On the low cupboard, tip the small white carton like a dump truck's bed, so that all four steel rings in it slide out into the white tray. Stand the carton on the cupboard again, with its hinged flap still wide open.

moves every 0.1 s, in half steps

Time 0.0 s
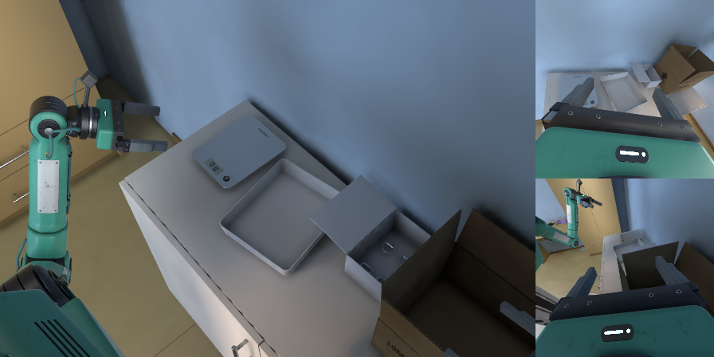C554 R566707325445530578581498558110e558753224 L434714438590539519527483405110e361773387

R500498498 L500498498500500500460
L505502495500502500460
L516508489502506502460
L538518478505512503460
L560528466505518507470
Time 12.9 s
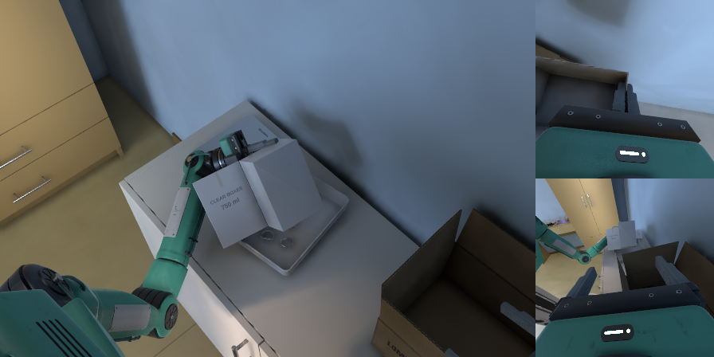C554 R566707325445530578581498558110e558753224 L492750453589455495466426558002e419788367

hold
L503494493505500503500
L508488488509502506500
L516482476517502513500
L522476465524502518500
L526476458531502520500e492498512
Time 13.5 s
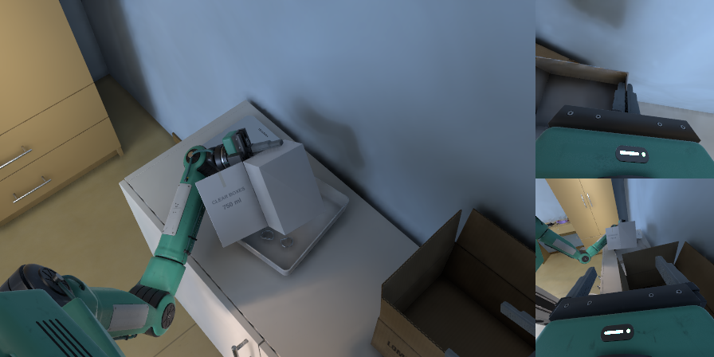C554 R566707325445530578581498558110e558753224 L496747449592463489473417549002e416788368

L530476455533502520500
L529480451533502520500
L527486450533502520500
L520488447534502516500
L515488444537502511500e491502498
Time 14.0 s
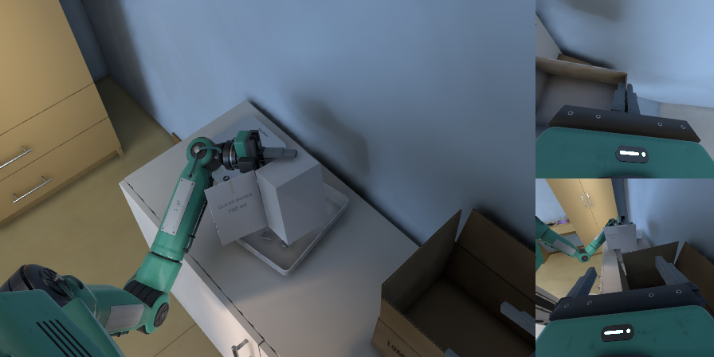C554 R566707325445530578581498558110e558753224 L503742437597485480490403522002e413788371

L511482441538502507500e495504493
L509476441538500505500e495504493
L510474445537498503500
L512476447539498500500
L517482450538498499500
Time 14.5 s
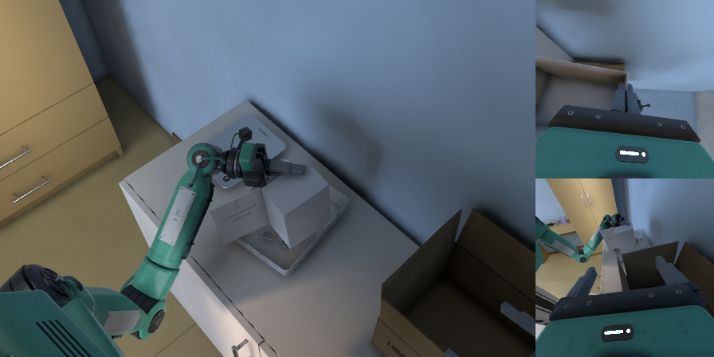C554 R566707325445530578581498558110e558753224 L507737422597497478494401487002e411789368

L521486451538496497500
L525490452538498497500
L525492452538500499500e510502490
L527496452536506499500
L531500451536510499500
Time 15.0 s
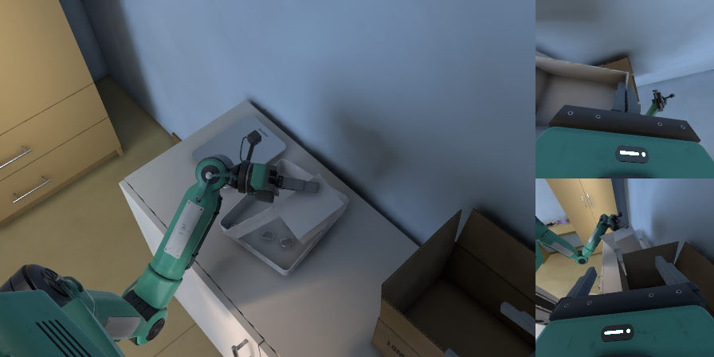C554 R566707325445530578581498558110e558753224 L514735409597503478493411454002e412790366

L531504451535514499500
L530506453535516501500
L530508453533520502500
L530512455531522504500
L528514458529524504500e522482528
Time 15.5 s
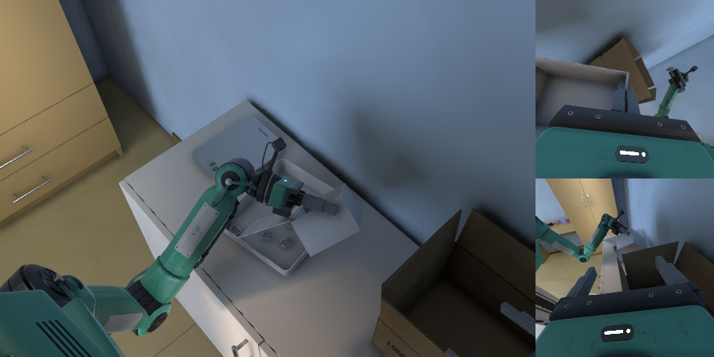C554 R566707325445530578581498558110e558753224 L523738397593513465485429431002e414787371

L527518460529526504500e524482528
L527518462527526503500e524480528
L526520466527526501500e524480528
L522522469528528498500e523480524
L522524469528528497500
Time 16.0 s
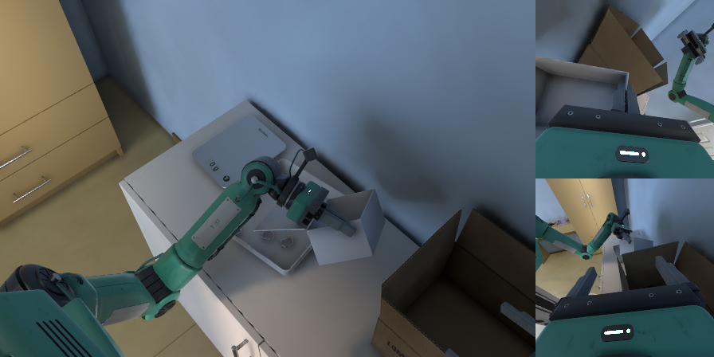C554 R566707325445530578581498558110e558753224 L531743388582526449468448421002e419783378

L523526471527526495500
L521528473528526497500
L518530478529526500500
L517534482530524506500
L513538485531520510500
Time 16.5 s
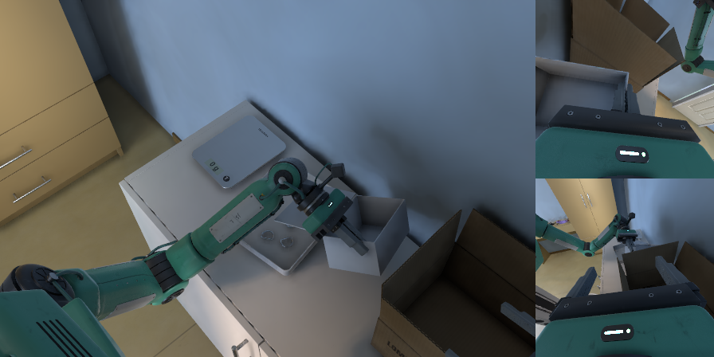C554 R566707325445530578581498558110e558753224 L537752382569540440449468420002e425777384

L510538488531518512500
L508540490531518512500e525476522
L509542494533518514500e526476519
L507546495533518512500
L507548496533518510500
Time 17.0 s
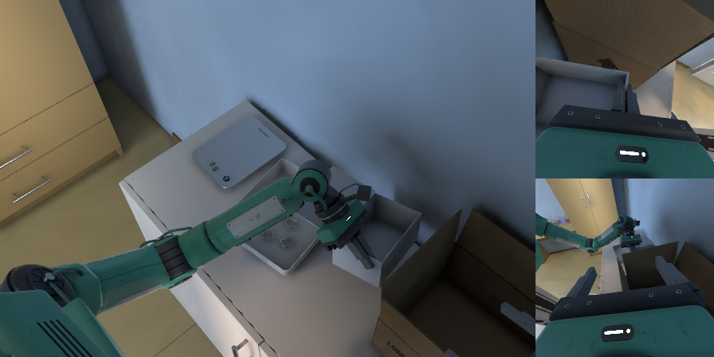C554 R567707325445530578581498558110e558753224 L540763379553564444438484423002e431771390

L511554496531520502500
L516558499528522497500
L521572502517516495500
L524580508509508494500e509510482
L515570505503504495500
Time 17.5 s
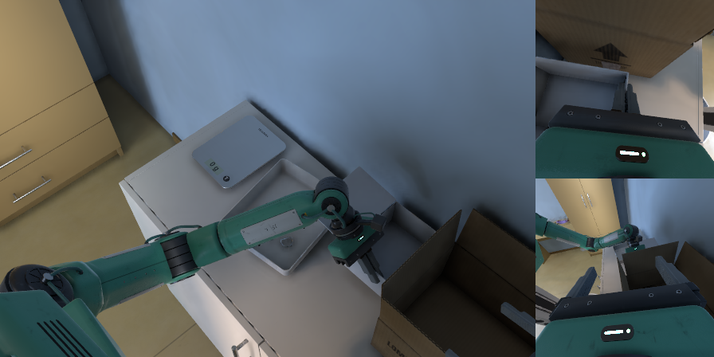C554 R567707325445530578581498558110e558753224 L545781380545574451427499432002e433769390

L505546503
L498524500
L498512500
L498504500
hold
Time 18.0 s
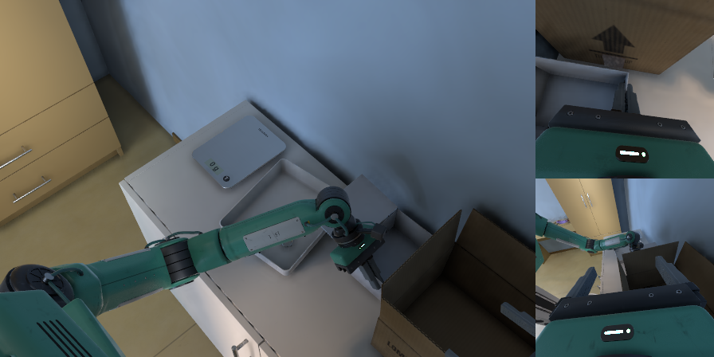C554 R566707324445530578581498558110e558753224 L546788380546574451426500432002e432771388

hold
L498500498500498500538
hold
L498500498500500500500
hold
hold
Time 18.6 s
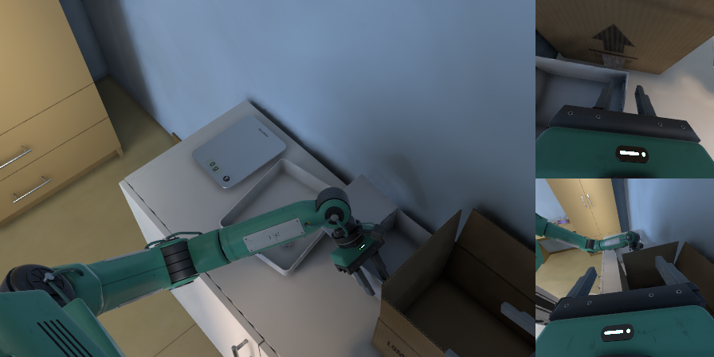C554 R567707325445530578581498558110e558753224 L546789380546574451427500432040e432771388

hold
L495490503
L491478508
L483458518
L472434526
L464416536e494476530
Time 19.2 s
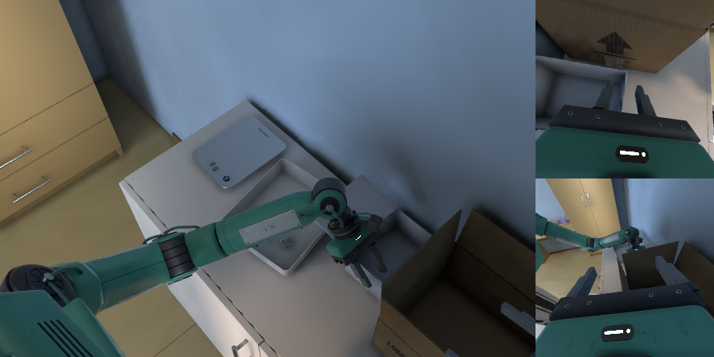C554 R567707325445530578581498558110e558753224 L543781383546574451427500432040e431769392

L461406540e496474531
L460408543e495470536
L457414541e493468538
L462428536e494472530
L472450526
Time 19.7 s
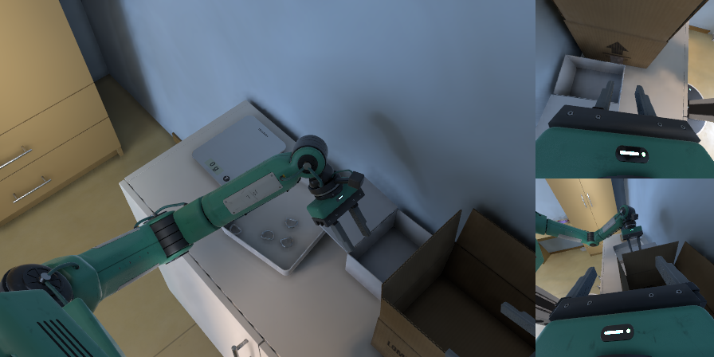C554 R566707325445530578581498558110e558753224 L533758393546574451427500432040e428762400

L485472515
hold
hold
hold
hold
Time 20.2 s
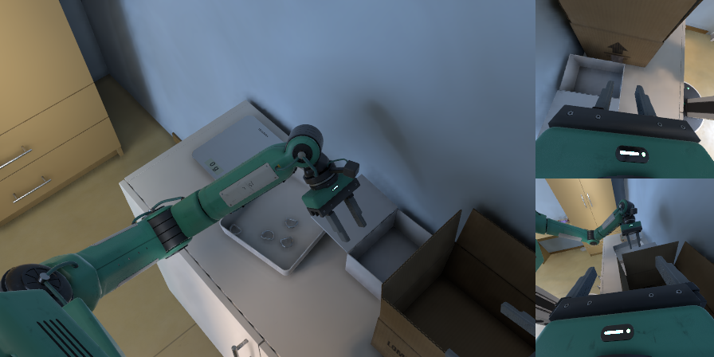C554 R566707325445530578581498558110e558753224 L531755395546574451427500432040e428760402

hold
hold
hold
hold
hold
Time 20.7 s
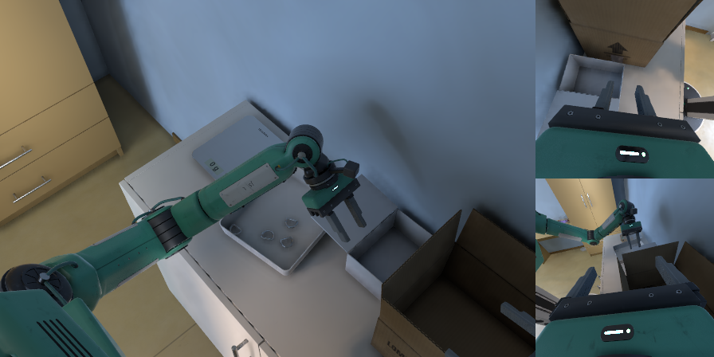C554 R566707325445530578581498558110e558753224 L531755395546574451427500432040e428761402

done
